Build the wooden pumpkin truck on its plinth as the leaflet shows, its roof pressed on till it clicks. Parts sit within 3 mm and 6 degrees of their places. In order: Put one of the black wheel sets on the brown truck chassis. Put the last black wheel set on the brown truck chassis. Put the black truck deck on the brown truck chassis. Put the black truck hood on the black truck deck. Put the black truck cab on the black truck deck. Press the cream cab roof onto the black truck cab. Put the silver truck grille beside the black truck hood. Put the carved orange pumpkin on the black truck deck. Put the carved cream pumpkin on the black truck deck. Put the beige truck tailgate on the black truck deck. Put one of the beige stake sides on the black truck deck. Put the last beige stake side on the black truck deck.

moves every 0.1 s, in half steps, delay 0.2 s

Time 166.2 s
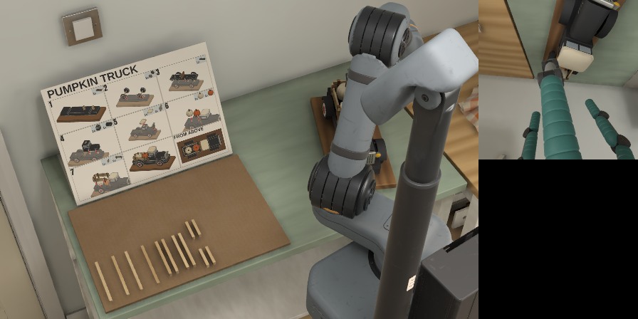C547 R572815606497581558457552426106e554718524

R505482483510500498500
R503496497503500500500
R500502503
hold
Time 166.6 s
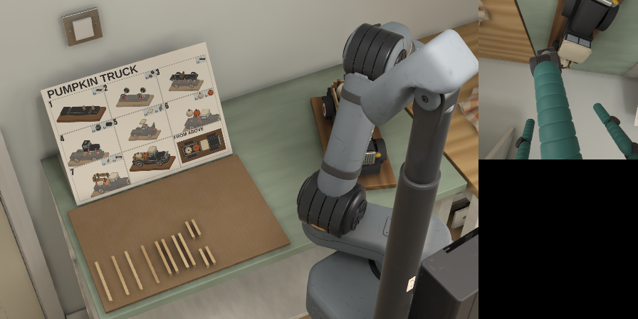C547 R572808599497573568457561433128e551717510

hold
hold
hold
hold
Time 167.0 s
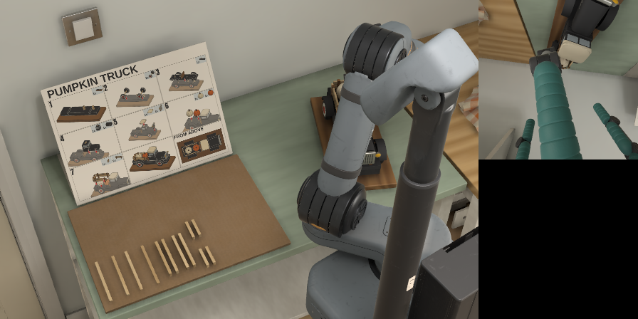C547 R572808600496573568457561433128e551717510

hold
hold
hold
hold
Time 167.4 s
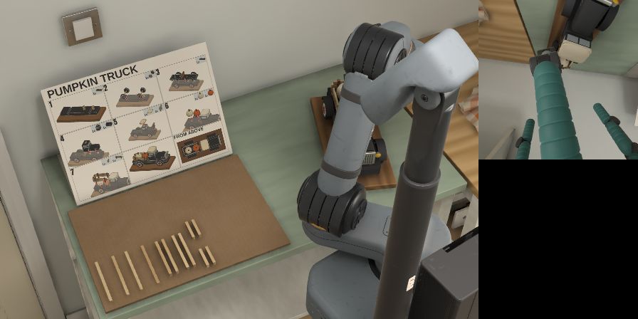C547 R572808600497573568457561433128e551717510

hold
hold
hold
hold
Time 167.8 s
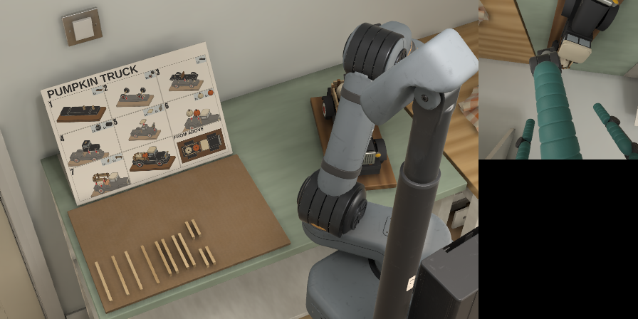C547 R572808600497573568457561433128e551717510

done
